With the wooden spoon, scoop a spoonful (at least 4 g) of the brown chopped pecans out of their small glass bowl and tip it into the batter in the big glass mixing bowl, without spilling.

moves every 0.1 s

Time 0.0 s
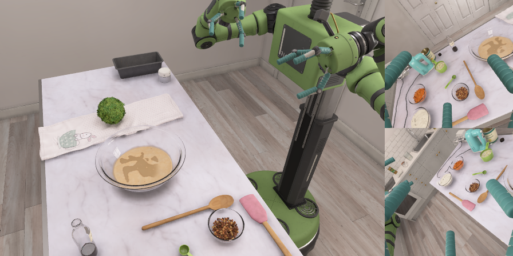C540 R530584458491532406401511513102e514623546 L558586403409532475474500597102e643621387

hold
L497503497501498500500
L493509493504496500494
L486518487508492500500
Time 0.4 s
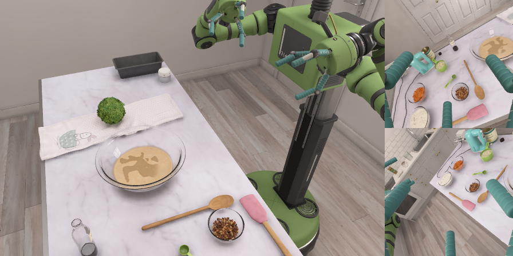C540 R530584458491532406401511513102e514623546 L556587401409533474472499596096e643621387

L480526480511489500492
L476533475514486500500
L474537473516484500497
L474540473517482500500
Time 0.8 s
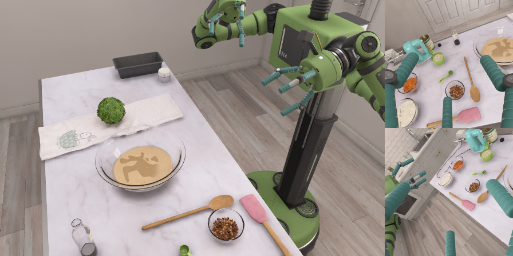C540 R529584458491532406401511513102e514623546 L549597394414538466458484589087e642623387

L475540474517482500496e499489499
L476540475517481500500e494491497
L477539476518482500496
L479539477518481500500
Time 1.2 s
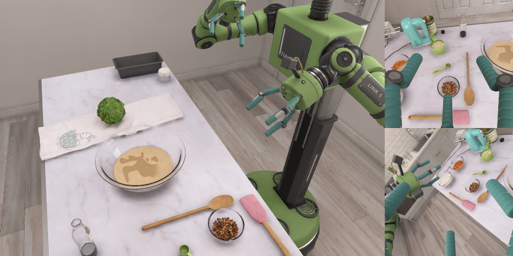C540 R530584458491532406401511513102e514623546 L541609386422545458441469575079e641621387

L479539480518482500496
L480539482517482500500
L481539484517482500497
L482538486517482500500
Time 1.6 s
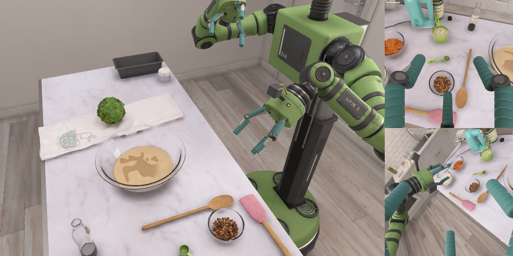C540 R529584458491532406402511513102e514623546 L535622380431554453429456554072e631628387

L483538488517482500496
L483538489517482500500
L484537491517482500497
L484536492518482499500
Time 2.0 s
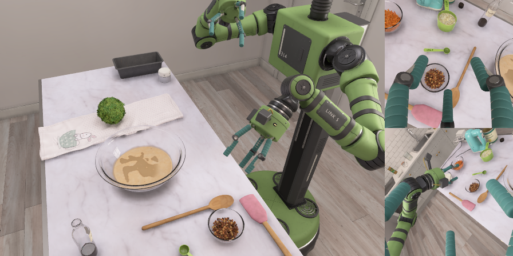C540 R530584458491532406401511513102e514623546 L530634377440563451420448530064e622635389

L485535494518482500496
L485534496517482500500
L485534499517482500497
L485533500517482499500
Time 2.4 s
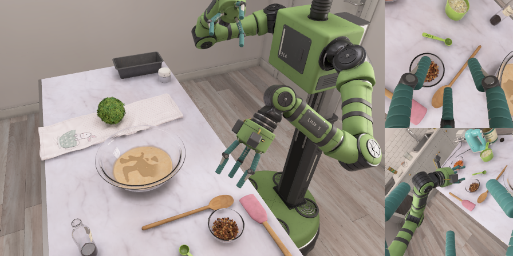C540 R530584458491532406401511513102e514623546 L525644375450573453417445504057e613640392

L485533502518482499497
L485531503517482500500e471514516
L484531505517482500497
L484529506517482500500
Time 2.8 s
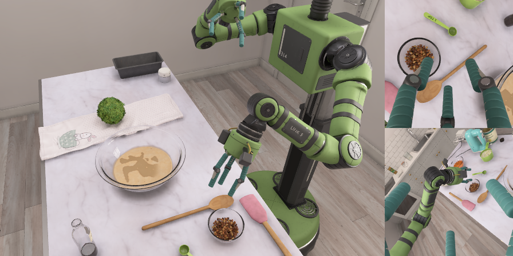C540 R530584458491532406401511513102e514623546 L520654376459582459418447477051e604644397

L484528507517482500497
L483526509518482500500
L483525510518482500497
L482524511518482500500
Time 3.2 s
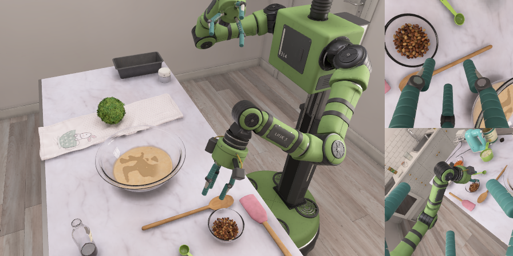C540 R530584458491532406401511513102e514623546 L515663379466589469425455451044e596646402

L481522512517482500497
L480526513517482498500
L479532512516483496500
L480542509514486493500
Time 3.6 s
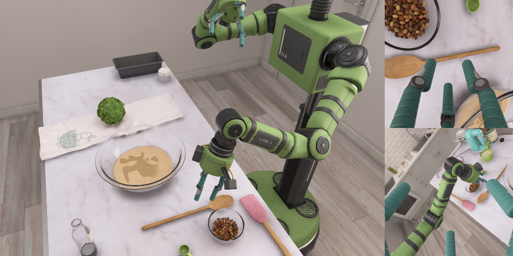C540 R530584458491532406401511513102e514623546 L508671382474594480436467431041e587646407

L481550504510490489500
L484552500507495488500
L487547498505497488500
L492535497503499491500
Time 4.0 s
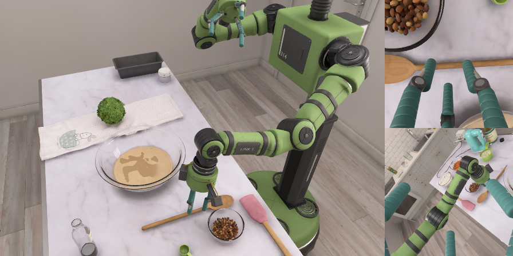C540 R529584458491532406402511513102e514623546 L503687383487598487438482424041e577642414

L496520498
hold
hold
hold
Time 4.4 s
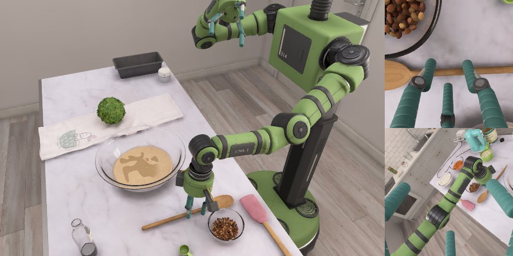C540 R530584458491532406401511513102e514623546 L503690382490599488437485424041e573638416

hold
hold
L499502501
L499503501
L498505502
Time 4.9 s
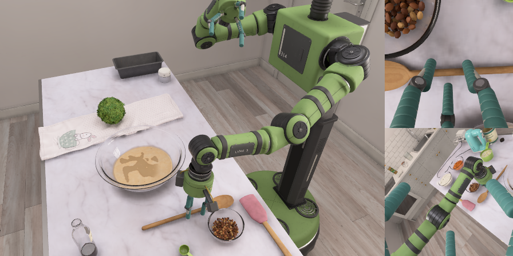C540 R530584458491532406401511513102e514623546 L502691383490599488437484424041e573638416

L498506501
L498507501
L499508500
L500508500
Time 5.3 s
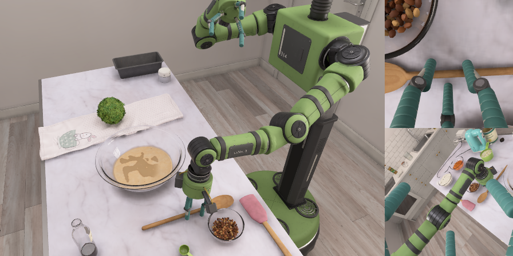C540 R529584458491532406401511513102e514623546 L502693383490599488437484424041e572638417

L501508500
L501507500
L500500500
hold
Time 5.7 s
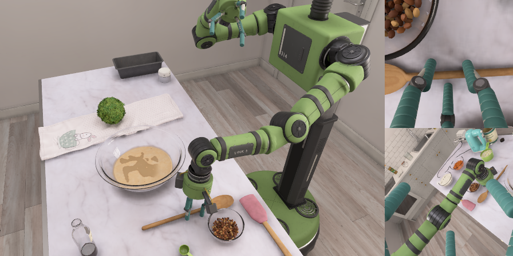C540 R530584458491532406401511513102e514623546 L502693383490599488437484424041e572638417

hold
hold
hold
hold
L500500500500500500460
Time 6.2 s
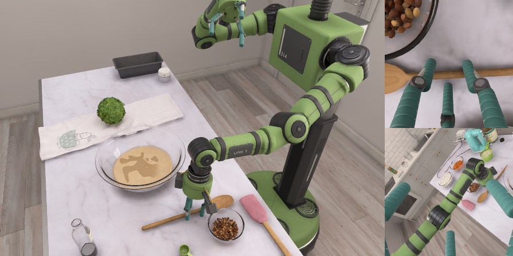C540 R530584458491532406401511513102e514623546 L502693383490599488437484424041e572638417

hold
hold
hold
L500498500500500501500
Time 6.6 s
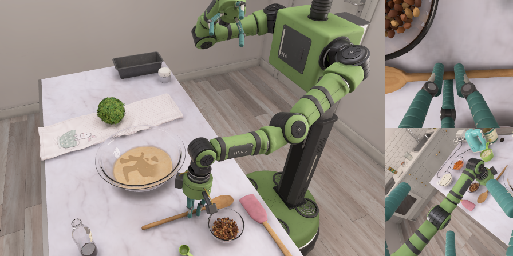C540 R530584458491532406401511513102e514623546 L502693383490599488437484424017e572639417

L500489500498500503500
L501477500496500506500
L502461500493501511500
L503450501491503515500
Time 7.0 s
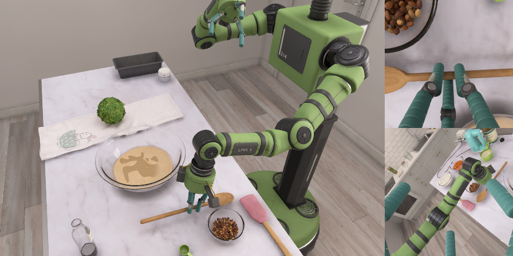C540 R529584458491532406401511513102e514623546 L502686383483597483438476425017e576642415

L505449503490508516500
L506454505491513515500
L507463506493518513500
L507470506495520512500
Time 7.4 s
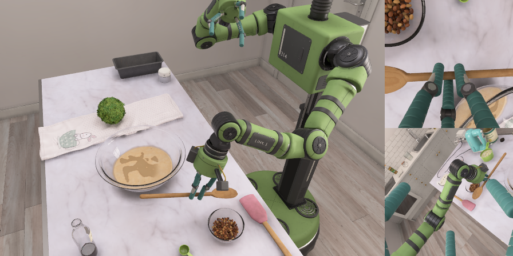C540 R530584458491532406401511513102e514623546 L504672384465591478434459437017e586648409

L507475505496522511500
L507477505496522511500
L507479505497523511500
L507480506498523511500
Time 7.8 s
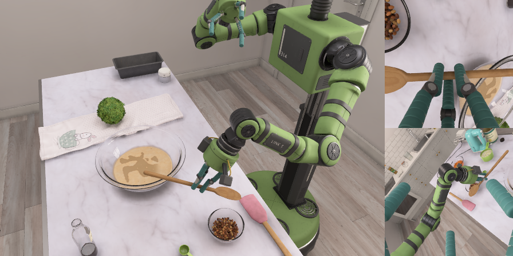C540 R530584458491532406401511513102e514623546 L506665386449585485427448456017e594650405

L507481506499523511500
L507482505500522511500
L507484505501522511500
L507485505501522512500
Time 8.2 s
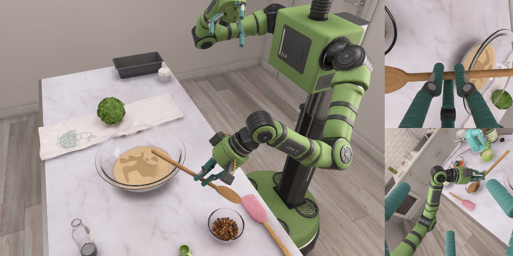C540 R530584458491532406401511513102e514623546 L508659388438578499425439474017e602651402

L507486505502522511500
L507486505503523511500
L507488505504523511500
L507489505504522511500
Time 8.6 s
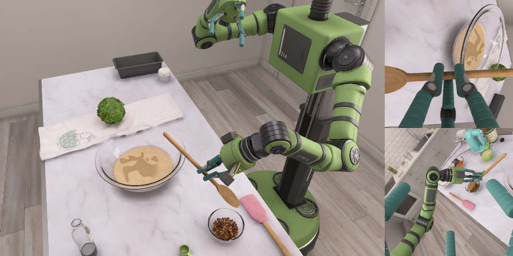C540 R530584458491532406401511513102e514623546 L510655389431570518428431490017e607651400

L507490505505522511500
L506491505505522510500
L506492505506522510500
L506493505507522509500
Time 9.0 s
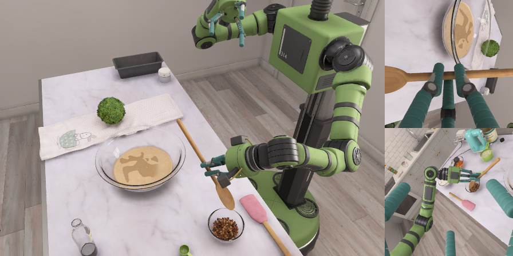C540 R530584458491532406401511513102e514623546 L513653391430560538435424502017e607650399

L506494505508522509500
L506495505509522508500
L506496506510521509500
L505497505511519509500
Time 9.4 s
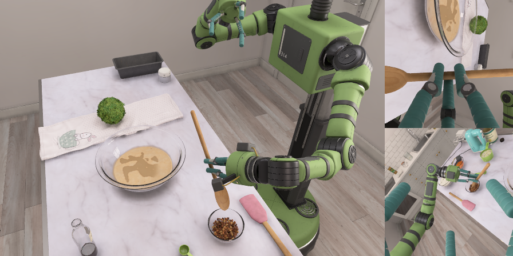C540 R530584458491532406401511513102e514623546 L514651392437549560444417509017e603647399

L504498504511513508500
L503498503510508507500
hold
L501499501
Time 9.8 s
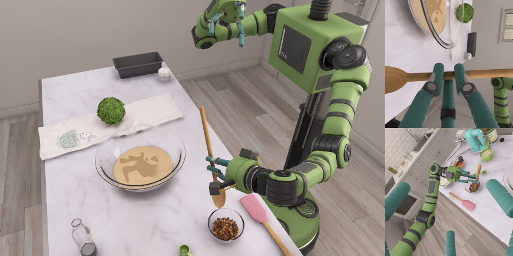C540 R529584458491532406401511513102e514623546 L515650393440538570451413505017e599646400

hold
hold
hold
L501510495
L503520490
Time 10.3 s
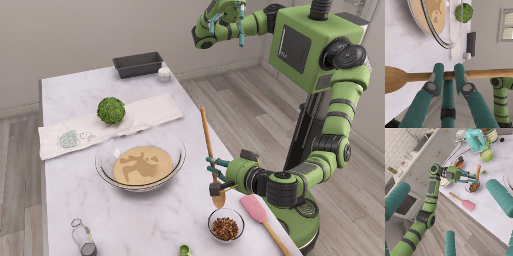C540 R530584458491532406401511513102e514623546 L516652393440538570451413505017e599646400

L505529485
L506532483
L505531484
L505529487497501499500
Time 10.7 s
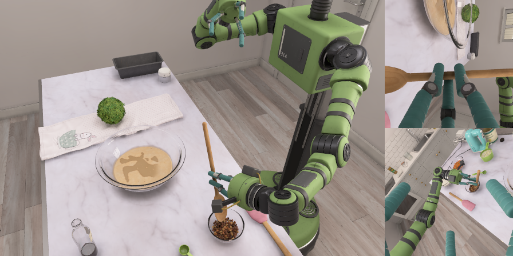C540 R530584458491532406401511513102e514623546 L517661388440537570451413505017e598645400

L503525492492502495500
L500522498487505491500
L499520501483506488500
L498519502482507487500
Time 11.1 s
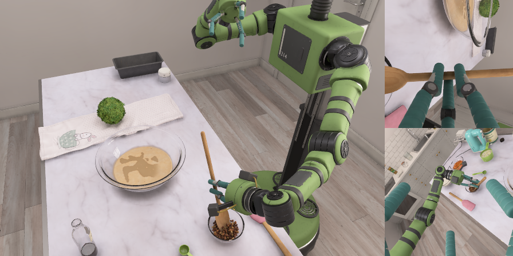C540 R530584458491532406401511513102e514623546 L517668387447552567445419519017e596642399

L499519501481507486500
L499518500482506486500
L499517499482505486500
L499514499483505486500
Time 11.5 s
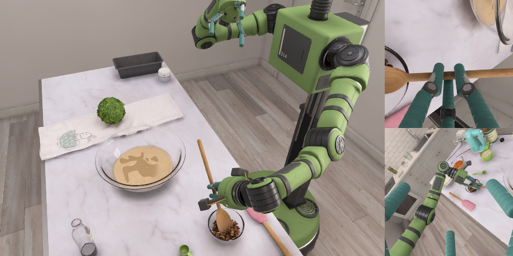C540 R530584458491532406401511513102e514623546 L517674387460571558435434537017e592639400

L499511499484504487500
L500508499486504488500
L500507500487503490500
L500505501488502492500
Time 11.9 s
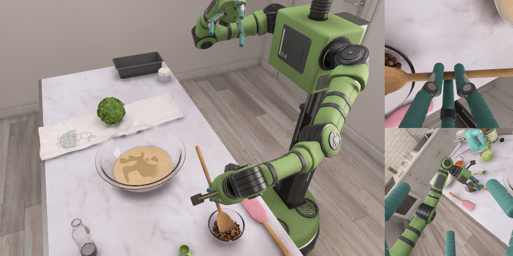C540 R529584458491532406401511513102e514623546 L517677387473584547429449549017e589637401

L499503504490501494500
L497502507491500496500
L496503511489500496500
L495504514486500495500
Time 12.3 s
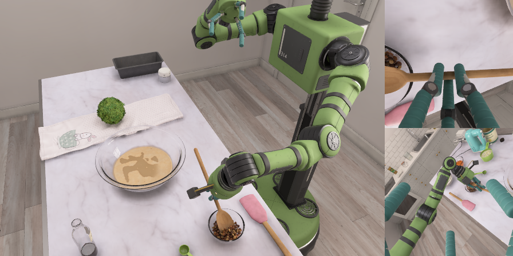C540 R530584458491532406401511513102e514623546 L516678389477590537427459555017e589638401

L494505515483500494500
L494506516482500493500
L494506514481500493500
L495506512480500492500
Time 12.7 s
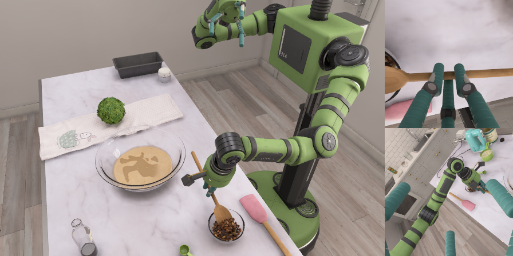C540 R530584458491532406401511513102e514623546 L514680394484597518425476561017e588640403

L497504508482500493500
L498501505486500495500
L499499503491500497500
hold
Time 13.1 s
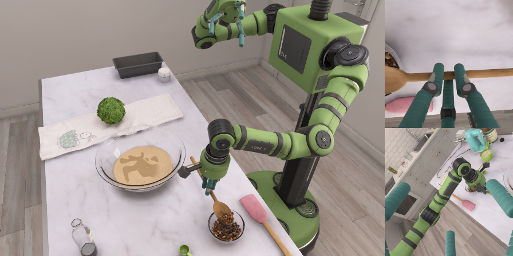C540 R529584458491532406401511513102e514623546 L514680395490599503424490564017e586641405

hold
hold
hold
hold
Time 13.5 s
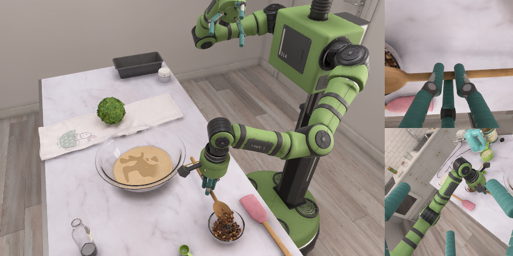C540 R530584458491532406401511513102e514623546 L514680395490599502424491564017e586641405

hold
hold
L500498499507500502500
L501495498514500505500
L502493496520500507500
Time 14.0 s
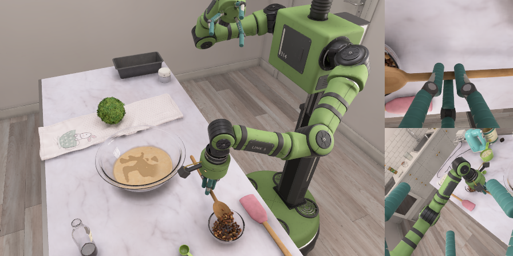C540 R529584458491532406401511513102e514623546 L513680395489599508424486563017e586641404

L503491494522500509500
L503491493523500509500
L503490491523500509500
L503491490523500509500
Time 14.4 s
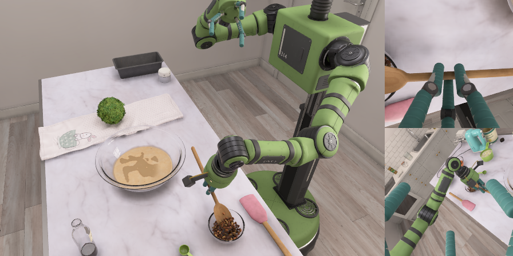C540 R530584458491532406401511513102e514623546 L514677393480593532426464557017e589640402

L504490489522500509500
L504491488522500508500
L505492488520500508500
L505496488516500506500
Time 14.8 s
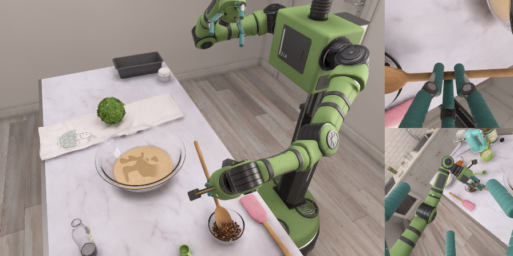C540 R530584458491532406401511513102e514623546 L516674389472580553430445546017e587636401

L505500489
L503504492501499500500
L502507495493500498500
L501508497489500496500
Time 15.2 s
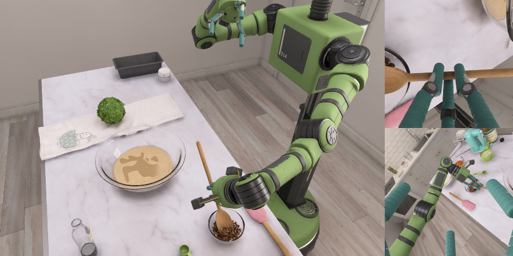C540 R529584458491532406401511513102e514623546 L517675387470576557431441543017e586633401

L501508498487500495500
L501507499487500495500
L500506501488500495500
L499504504489500496500
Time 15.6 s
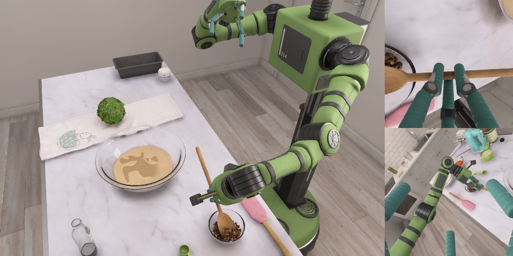C540 R530584458491532406401511513102e514623546 L517677386474585546429451550017e588636401

L497502507491500496500
L496502511489500496500
L494503514487500495500
L494505516483500494500
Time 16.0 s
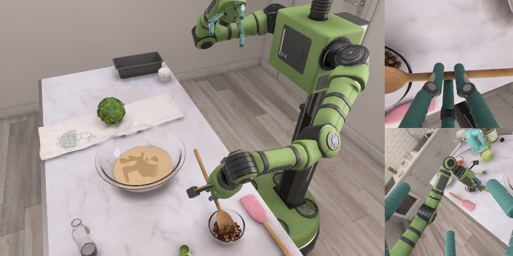C540 R530584458491532406401511513102e514623546 L516678389478591535427461556017e589638401

L494506516481500493500
L494506515480500493500
L495505512480500493500
L497504508482500493500
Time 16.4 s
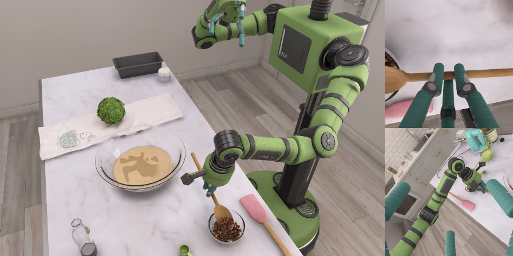C540 R530584458491532406401511513102e514623546 L514680394486598515424479562017e588641403

L498502505485500495500
L499500502491500496500
L500500501495500498500
hold
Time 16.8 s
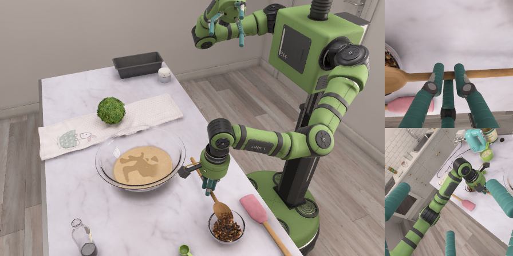C540 R530584458491532406401511513102e514623546 L514680395490600502424491564017e586641405

L500500500
hold
hold
hold
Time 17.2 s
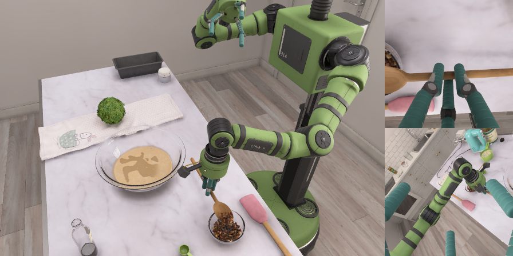C540 R530584458491532406401511513102e514623546 L514681395491600502424492564017e586641405

L497494503500501500500
L495486507500502500500
L490476513500504500500
L487468519500506500500
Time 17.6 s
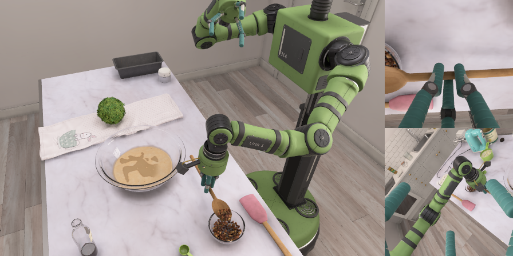C540 R530584458491532406401511513102e514623546 L512677396491600502425492565017e584639405

L480462530500509500500e477478508
L475462541500513500500e474470509
L470467551500517500500e470468514
L467474558501519500500
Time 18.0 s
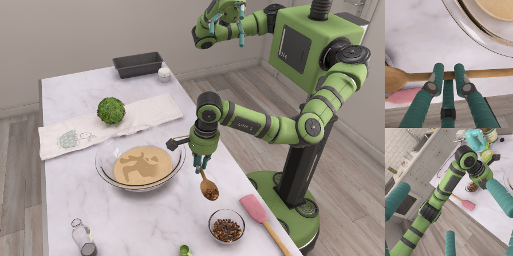C540 R530584458491532406401511513102e514623546 L505666407491600503433492574017e577631408

L465483563501521500500
L464488566501522500500
L464493567501522500500
L465495568501522500500
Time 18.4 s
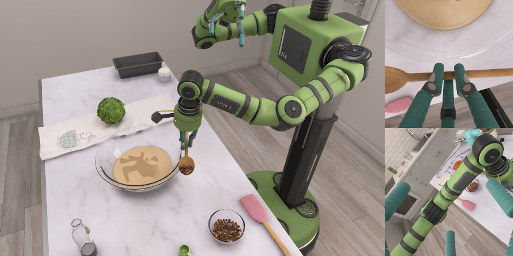C540 R530584458491532406401511513102e514623546 L494661428492600506452491587017e565625419

L465496567502522501500
L466496565503521503500
L470496552508516507500
L476496537514509510500
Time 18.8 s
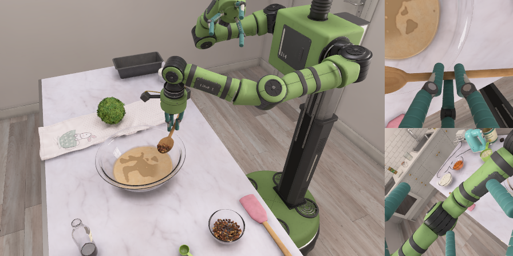C540 R529584458491532406401511513102e514623546 L484660448492599511473487595017e556619435

L483496519519502512500
L489496506522497513500
L492497500522495513500
L493496498522494513500
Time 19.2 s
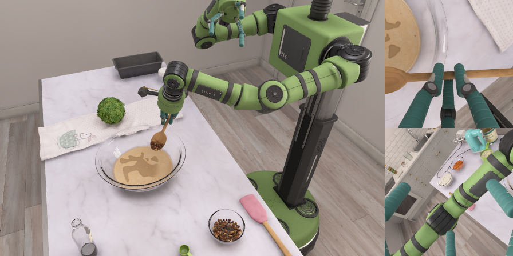C540 R530584458491532406401511513102e514623546 L479659453480593531477464590017e558623432

L493496499522494512500
L493495498522494512500
L494496498522494512500
L494496497522494513500
